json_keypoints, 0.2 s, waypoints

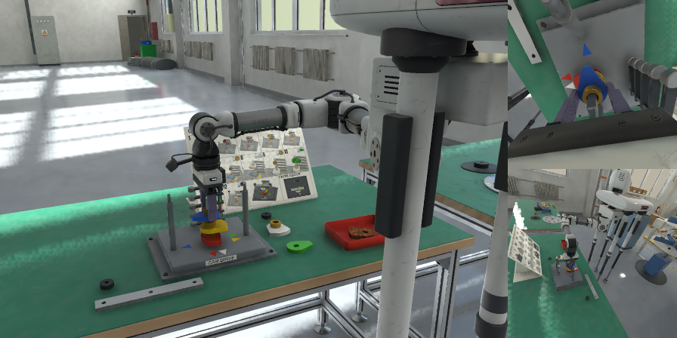R 682 188 936, 0 0 -100, 98 -18 -1, 51. Base. Camera -263 643 1383, 81 -51 -30, -54 -84 -2
{"arm": {"points": [682.2, 187.8, 1056.4, 646.9, 194.8, 936.6, 716.5, 181.9, 936.2]}, "base": [0.0, 0.0, 0.000]}

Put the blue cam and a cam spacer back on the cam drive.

{"arm": {"points": [682.0, 187.6, 1046.4, 638.0, 196.4, 926.5, 725.4, 180.2, 926.2]}, "base": [0.2, 0.1, -0.001]}
